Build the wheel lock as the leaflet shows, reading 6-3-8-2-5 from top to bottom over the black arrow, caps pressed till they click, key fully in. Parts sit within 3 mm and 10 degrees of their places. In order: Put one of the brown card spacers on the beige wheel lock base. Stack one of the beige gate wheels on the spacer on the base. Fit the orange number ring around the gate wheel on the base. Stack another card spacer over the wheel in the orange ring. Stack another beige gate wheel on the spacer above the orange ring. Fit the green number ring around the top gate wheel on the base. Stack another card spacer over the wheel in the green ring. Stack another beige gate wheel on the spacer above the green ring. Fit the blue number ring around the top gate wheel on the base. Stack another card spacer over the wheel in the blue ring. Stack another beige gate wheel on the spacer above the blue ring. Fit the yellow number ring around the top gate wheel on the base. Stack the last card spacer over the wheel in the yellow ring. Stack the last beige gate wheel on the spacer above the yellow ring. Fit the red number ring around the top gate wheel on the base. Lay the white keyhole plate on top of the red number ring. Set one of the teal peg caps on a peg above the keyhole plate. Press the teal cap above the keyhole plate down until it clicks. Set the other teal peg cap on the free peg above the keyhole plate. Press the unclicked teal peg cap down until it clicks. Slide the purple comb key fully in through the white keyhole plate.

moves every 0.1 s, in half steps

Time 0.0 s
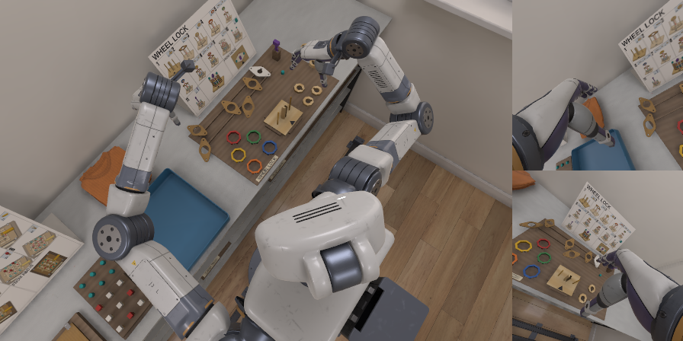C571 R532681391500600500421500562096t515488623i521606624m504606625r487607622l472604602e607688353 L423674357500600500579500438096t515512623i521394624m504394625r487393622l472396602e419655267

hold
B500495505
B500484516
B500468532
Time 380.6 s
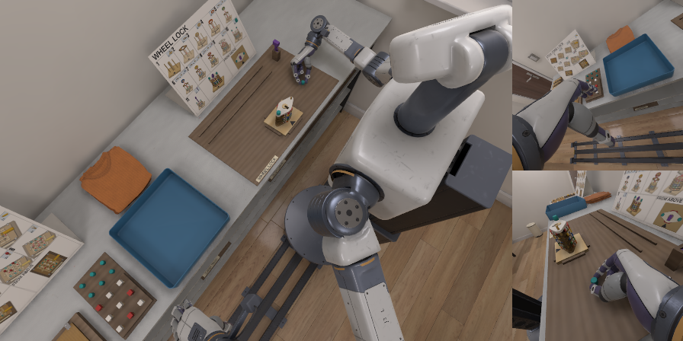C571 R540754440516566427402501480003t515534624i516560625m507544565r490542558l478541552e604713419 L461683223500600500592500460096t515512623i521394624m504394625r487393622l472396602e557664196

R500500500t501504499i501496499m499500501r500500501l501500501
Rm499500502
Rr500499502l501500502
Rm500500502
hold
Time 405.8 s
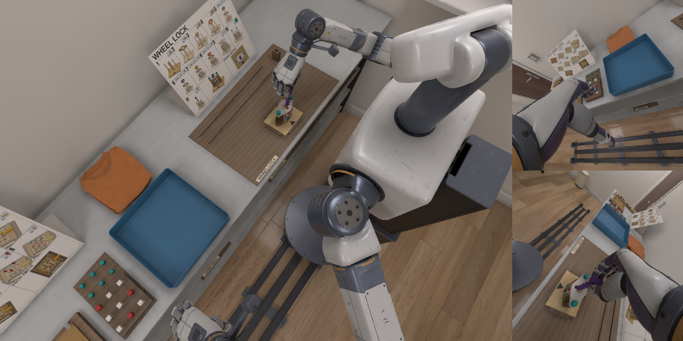C571 R520709396500600499440499420012t515534624i521560626m504561625r488555621l473557609e601700432 L461683223500600500592500460096t515512623i521394624m504394625r487393622l472396602e557664196

R500502500498500504500
R500504500498502505500
R500506500
R500506500
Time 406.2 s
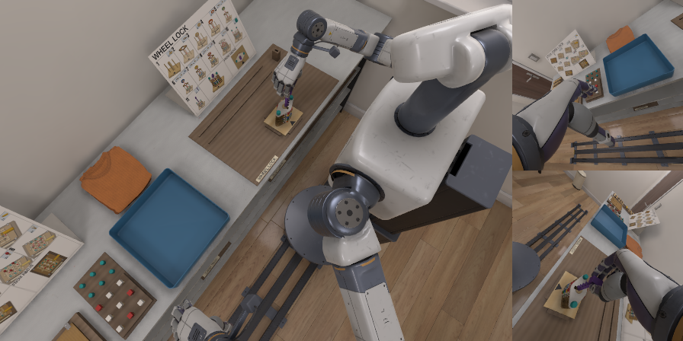C571 R519709396497600498439497421012t515534624i521560626m504561625r488555621l473557609e603700431 L461683223500600500592500460096t515512623i521394624m504394625r487393622l472396602e557664196

R500506500
R500506500
R500506500
R500506500
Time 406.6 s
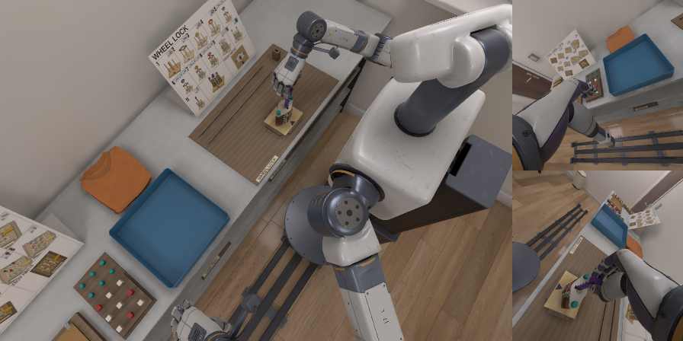C571 R519710396497600498439497421012t515534624i521560626m504561625r488555621l473557609e603701431 L461683223500600500592500460096t515512623i521394624m504394625r487393622l472396602e557664196

R500506500
R500506500
R500508500
R500510500
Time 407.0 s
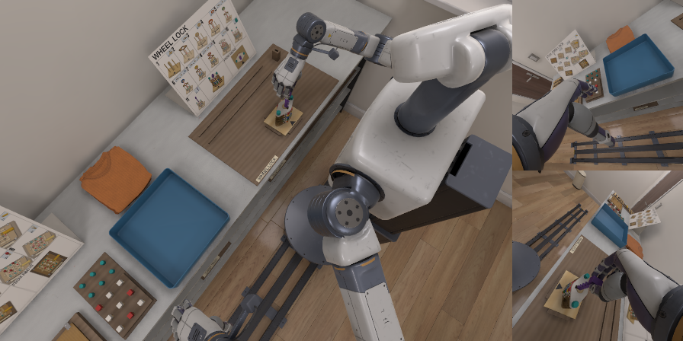C571 R519712396497600498439497421012t515534624i521560626m504561625r488555621l473557609e604701431 L461683223500600500592500460096t515512623i521394624m504394625r487393622l472396602e557664196

R501510498
R501508498
hold
hold
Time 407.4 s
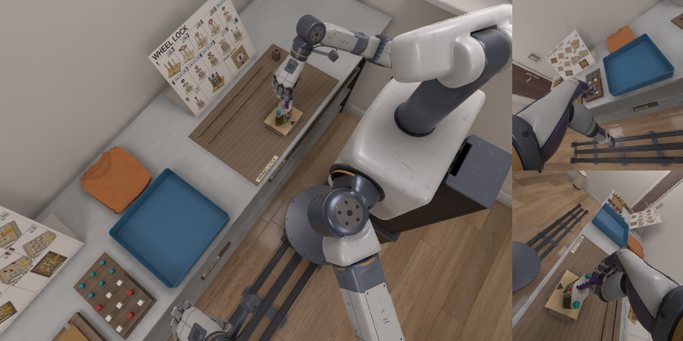C571 R519713396497600498439497421012t515534624i521560626m504561625r488555621l473557609e604702430 L461683223500600500592500460096t515512623i521394624m504394625r487393622l472396602e557664196

hold
R499508502
R500516500
R500526500
R500532500
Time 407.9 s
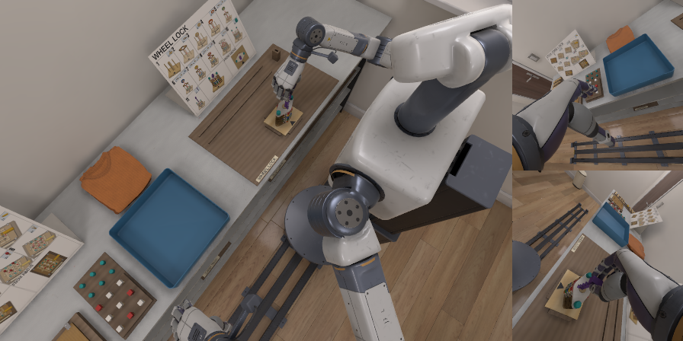C571 R519716396497600498439497421012t515534624i521560626m504561625r488555621l473557609e605702430 L461683223500600500592500460096t515512623i521394624m504394625r487393622l472396602e557664196

R500536500
R500538500
R500540500
R501540498
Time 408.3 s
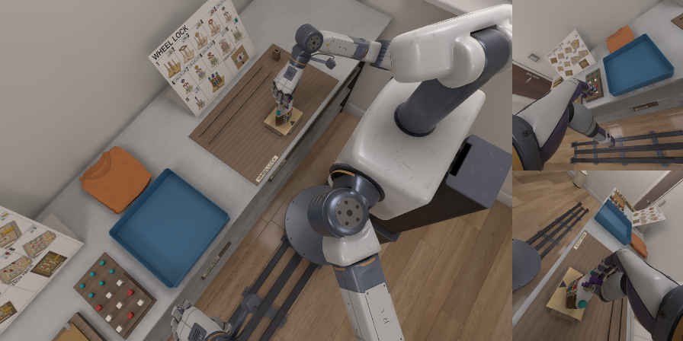C571 R519723396497600498439497421012t515534624i521560626m504561625r488555621l473557609e608704428 L461683223500600500592500460096t515512623i521394624m504394625r487393622l472396602e557664196

R501536498
R500532500t501511497m500495498
R500526500
R500522500
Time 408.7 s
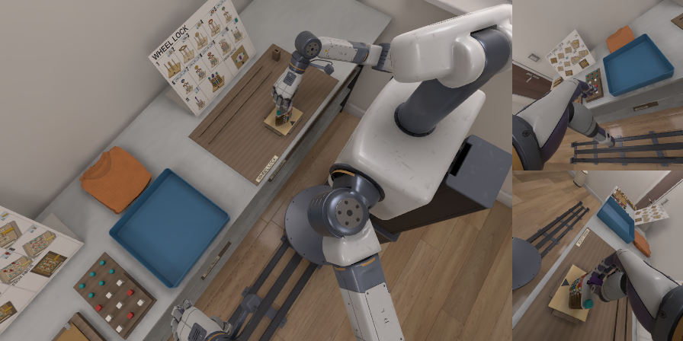C571 R519729396497600498439497421012t515533624i521560625m504560625r488555621l473557609e610706426 L461683223500600500592500460096t515512623i521394624m504394625r487393622l472396602e557664196

R500514500
R500508500
R500504500
hold
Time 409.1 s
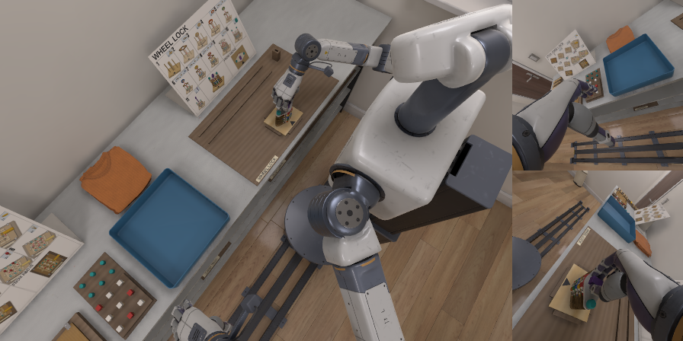C571 R519731396497600498439497421012t515533624i521559625m504560625r488555621l473557609e610706425 L461683222500600500592500460096t515512623i521394624m504394625r487393622l472396602e557664196

hold
Rt501506498i500496499m500498499
Rt499500500i500500501m500500501
Rt500498500i500502500m500502500r500502500l500502500
Rt500496500i500504500m500504500r500505500l500505500
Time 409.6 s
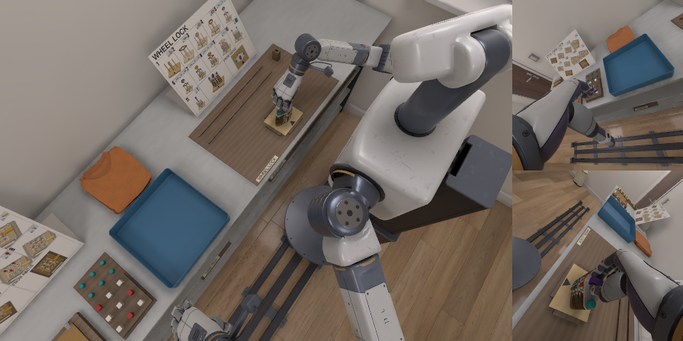C571 R519731396497600498439497421014t514532625i521561626m504561625r488555621l473557609e610706425 L461683223500600500592500460096t515512623i521394624m504394625r487393622l472396602e557664196

Rt500494500i500506499m500506500r500509500l499510500
Rt500494500m500508501r500510500l500510500
Rm500508501
Rt501496500m500508501
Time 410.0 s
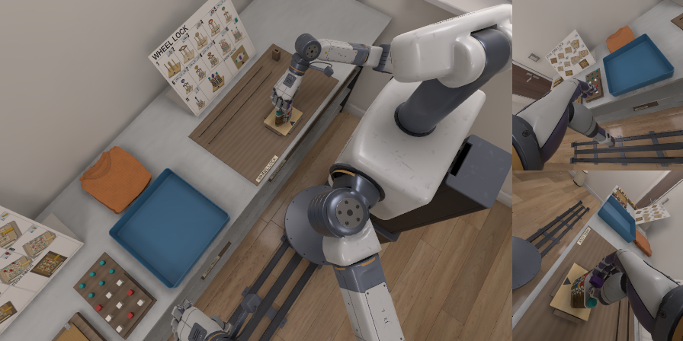C571 R520731396497600498439497421024t515527624i521566625m504565624r488566621l472568609e611706425 L461683223500600500592500460096t515512623i521394624m504394625r487393622l472396602e557664196

hold
R499500497m500507501
R499494497m499507501
R499484497t500499500
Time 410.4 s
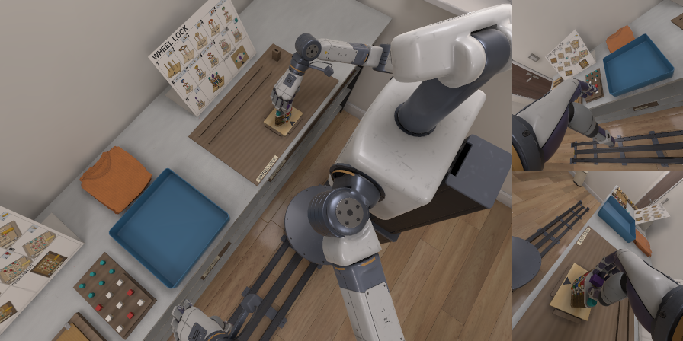C571 R520730396497600498439497421027t515525624i521567625m504568624r488567621l473569609e610706426 L461683223500600500592500460096t515512623i521394624m504394625r487393622l472396602e557664196

R498476499t500500501m499505502
R500470500t500502500m500498501
R500476500m501495500
R500486500m501494499
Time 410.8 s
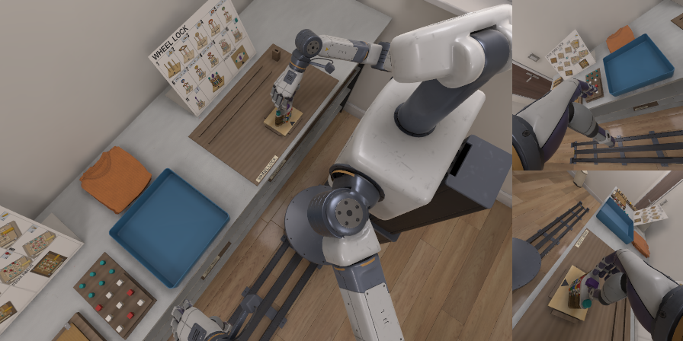C571 R520726396497600498439497421027t515526624i521567625m504570626r488567621l473569609e609705427 L461683223500600500592500460096t515512623i521394624m504394625r487393622l472396602e557664196

hold
hold
hold
R521490512t500487500i500513500m500513500r500512500l500513500
R546480525t500483500i500518500m500516500r500516501l500518500e543482511
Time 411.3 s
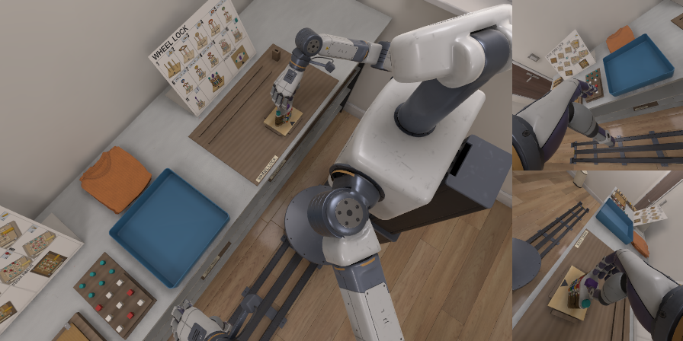C571 R520725396497600498439497421030t515524624i521570625m504569625r488569621l472572610e610704427 L461683223500600500592500460096t515512623i521394624m504394625r487393622l472396602e557664196

R580482542501500498500m500515500r500515500e581466514
R602496552500500496500r500508500e607452511
R608528557
R600556551500500496500
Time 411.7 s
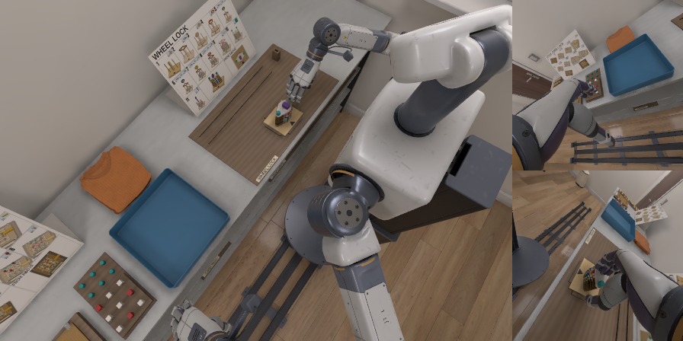C571 R537724405498600498439498421059t515510624i521584625m504584625r488584622l472587609e628696429 L461683223500600500592500460096t515512623i521394624m504394625r487393622l472396602e557664196

R568568535
R538560519
R512538508501500498500
hold
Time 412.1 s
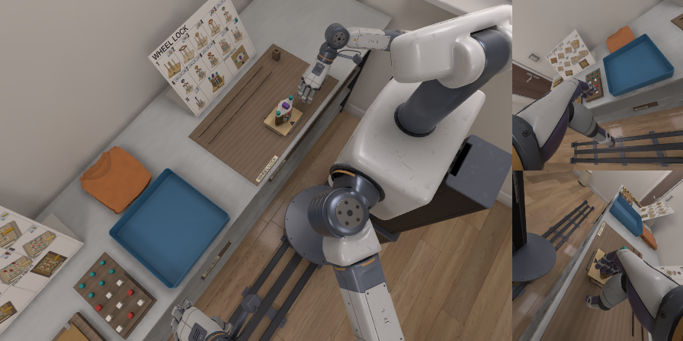C571 R547735410500600498439498421060t515510624i521584625m504584625r488584622l472587609e639692426 L461683223500600500592500460096t515512623i521394624m504394625r487393622l472396602e557664196

hold
R500500500
hold
R504498506
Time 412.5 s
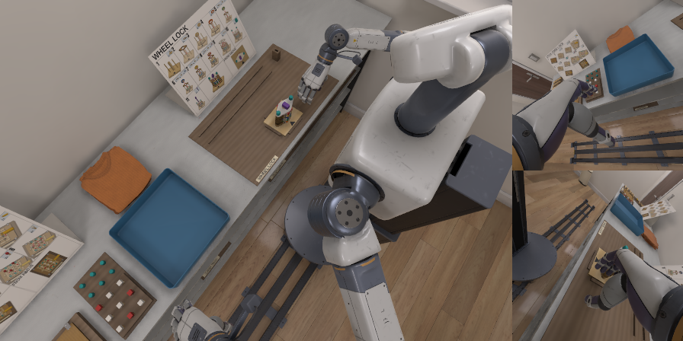C571 R547735410500600499439499421060t515510624i521584625m504584625r488584622l472587609e639692426 L461683223500600500592500460096t515512623i521394624m504394625r487393622l472396602e557664196

R507494518500502500500
R515490540500506500500
R523486561500510500500
R533480578500514500500e531460505
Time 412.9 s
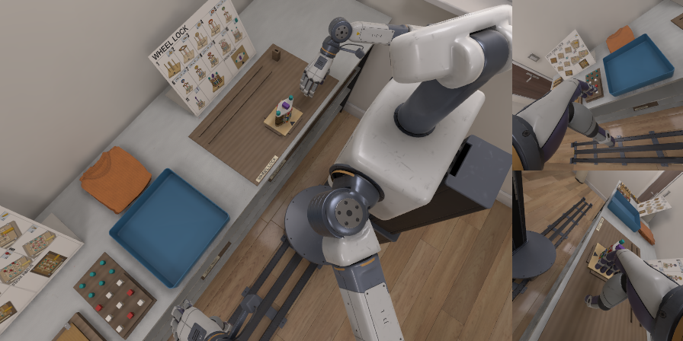C571 R550733418500600498435499424060t515510624i521585625m504584625r488584622l472587609e642688427 L461683223500600500592500460096t515512623i521394624m504394625r487393622l472396602e557664196

R539478590500516500500
R540476592501516498500
R537478589501514498500
R529480577501512498500
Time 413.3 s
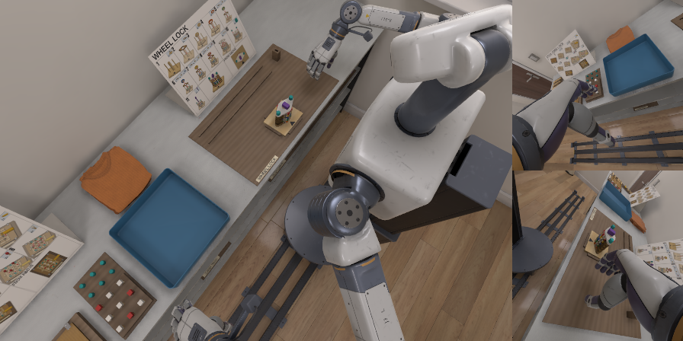C571 R557729435500600498428499430060t515510624i521585625m504584625r488584622l472587609e648680428 L461683223500600500592500460096t515512623i521394624m504394625r487393622l472396602e557664196

R521486555500510500500
R513492534
hold
hold
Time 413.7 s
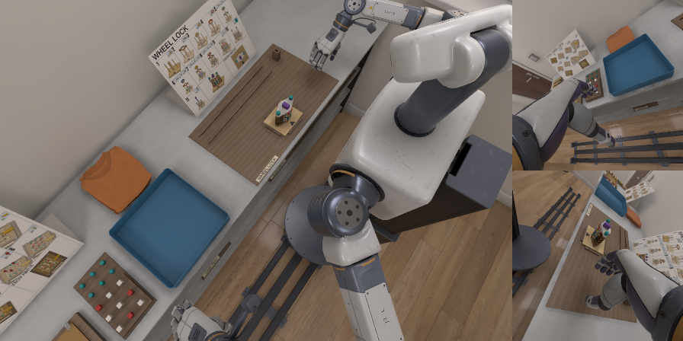C571 R559727441500600498426499433060t515510624i521585625m504584625r488584622l472587609e649678428 L461683223500600500592500460096t515512623i521394624m504394625r487393622l472396602e557664196

hold
hold
hold
hold
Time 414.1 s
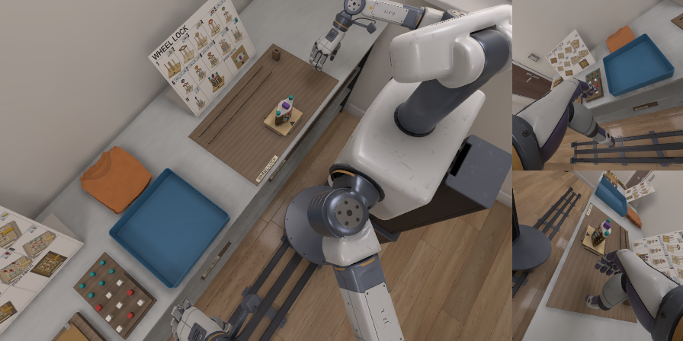C571 R559727441500600498426499433060t515510624i521585625m504584625r488584622l472587609e649678429 L461683223500600500592500460096t515512623i521394624m504394625r487393622l472396602e557664196

hold
hold
hold
hold
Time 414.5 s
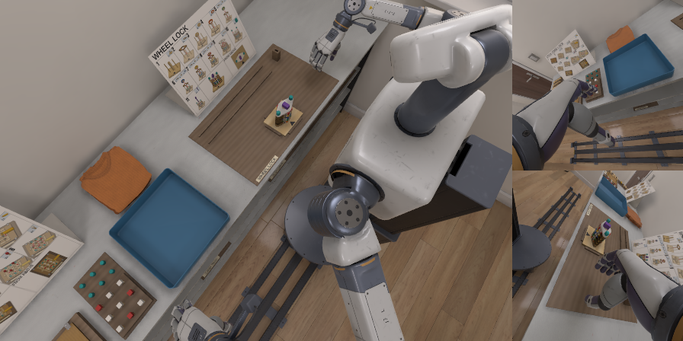C571 R559727441500600498426499433060t515510624i521585625m504584625r488584622l472587609e649678429 L461683223500600500592500460096t515512623i521394624m504394625r487393622l472396602e557664196

done
